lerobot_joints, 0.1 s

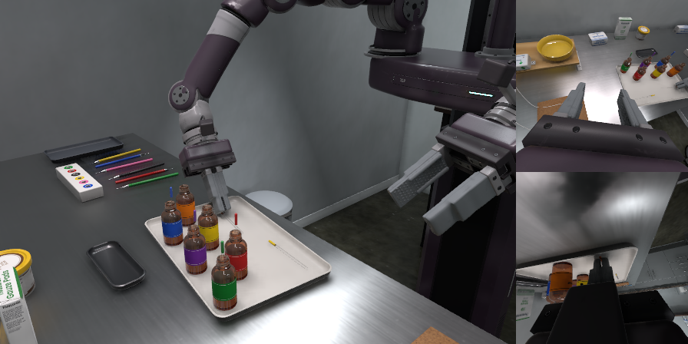R joints 15 73 7 64 50 52 47, 565 -188 872, 10 60 -80, -99 16 0, 3. L joints 14 21 41 98 -49 -40 -164, 555 198 1026, 75 -32 -59, -41 -91 -3, 60. Torso joints 790. Camera 961 411 1252, -58 -71 -40, -77 63 -1
{"right_j1.pos": 15.3, "right_j2.pos": 72.9, "right_j3.pos": 7.4, "right_j4.pos": 64.4, "right_j5.pos": 49.6, "right_j6.pos": 52.0, "right_j7.pos": 46.8, "right_grip.pos": 3, "left_j1.pos": 13.7, "left_j2.pos": 21.3, "left_j3.pos": 41.4, "left_j4.pos": 98.2, "left_j5.pos": -48.8, "left_j6.pos": -40.1, "left_j7.pos": -164.4, "left_grip.pos": 63, "t1.pos": 790.1}

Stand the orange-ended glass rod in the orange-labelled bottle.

{"right_j1.pos": 15.3, "right_j2.pos": 72.9, "right_j3.pos": 7.4, "right_j4.pos": 64.3, "right_j5.pos": 49.6, "right_j6.pos": 52.0, "right_j7.pos": 46.8, "right_grip.pos": 0, "left_j1.pos": 13.7, "left_j2.pos": 21.3, "left_j3.pos": 41.4, "left_j4.pos": 98.2, "left_j5.pos": -48.8, "left_j6.pos": -40.1, "left_j7.pos": -164.4, "left_grip.pos": 63, "t1.pos": 790.1}
